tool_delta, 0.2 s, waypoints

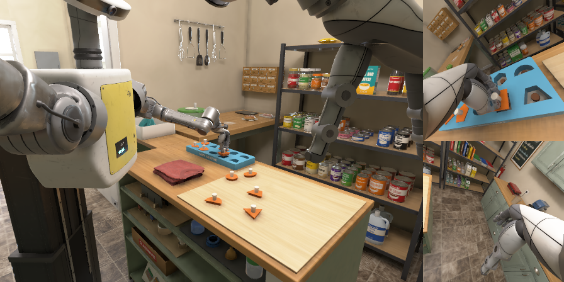R 165 79 242, 0 100 0, 100 0 -1, 104, tips 9 -10 133, 25 112 135, 7 113 135, -11 113 131. L 70 436 1317, 2 100 3, -52 4 -85, 8, tips 16 -35 134, 26 -61 135, 7 -59 135, -11 -46 60. Base. Camera 515, 0 28 96, 100 0 0

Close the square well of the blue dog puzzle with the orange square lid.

R500500500 L501501500500500500492t501493498i499506498m500501499r500500500 B500500500
